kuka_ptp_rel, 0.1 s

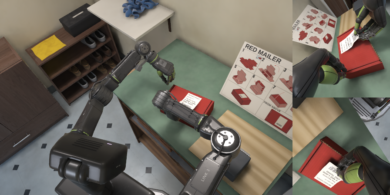R joints 97 8 -94 91 74 -88 -96, 532 15 108, 86 -6 -50, -51 -4 -86, 0, tips 15 43 123, 21 54 125, 4 54 125, -12 49 122, -27 51 109. L joints 82 24 -54 49 94 -89 -56, 615 160 137, 0 -2 -100, -19 98 -2, 0, tips 15 -43 124, 22 -52 126, 4 -50 125, -13 -51 121, -28 -53 109. Torso joints 317. Base. Camera 16 -304 1025, 41 45 -79, 56 -81 -17

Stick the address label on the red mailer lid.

R: PTP_REL {A1 -0.01, A2 0.11, A3 0.01, A4 0.08, A5 -0.01, A6 0.04, A7 -0.02}
R: GRIP(0.3)
L: PTP_REL {A1 -0.29, A2 -1.96, A3 -0.21, A4 0.63, A5 -0.92, A6 1.26, A7 1.98}
